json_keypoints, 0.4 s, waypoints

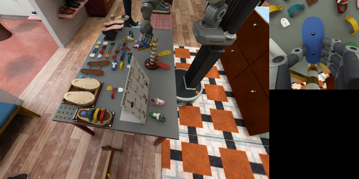R 608 117 224, 0 0 -100, -58 -81 -1, 36, tips 0 -30 175, 30 29 178, 0 29 178, -30 29 177. Base. Camera 616 1067 858, 6 -54 -84, -100 -8 -1
{"arm": {"points": [607.2, 116.8, 343.6, 623.9, 140.0, 223.8, 591.3, 94.7, 223.4], "thumb": [0.0, -30.2, 175.5], "index": [30.3, 29.4, 177.7], "middle": [0.0, 28.9, 177.9], "ring": [-30.3, 28.8, 177.4]}, "base": [0.0, 0.0, 0.000]}

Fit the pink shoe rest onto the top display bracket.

{"arm": {"points": [607.0, 116.3, 346.2, 626.2, 142.9, 226.4, 588.6, 90.7, 226.1], "thumb": [0.0, -35.6, 175.5], "index": [30.3, 33.0, 177.7], "middle": [0.0, 33.7, 177.7], "ring": [-30.3, 32.7, 177.5]}, "base": [-0.1, 0.0, 0.000]}
